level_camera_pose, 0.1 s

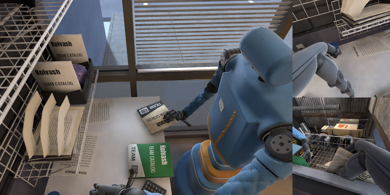R 135 992 685, -75 -1 -66, -2 -100 3, 16, tips 16 32 123, 25 64 124, 6 65 124, -14 65 121. L -157 819 239, -8 91 41, 100 5 7, 96, tips 17 13 122, 29 -106 123, 6 -107 125, -18 -107 121. Camera 1758, 0 74 67, 100 0 0
R534748421425499434498400503016t500500500i500500500m500500500r500500500 L461705310492591541600505507096t500500500i500500500m500500500r500500500

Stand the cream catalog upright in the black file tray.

R533742422425496434492402515001t505534484i498481493m500489496r501494498
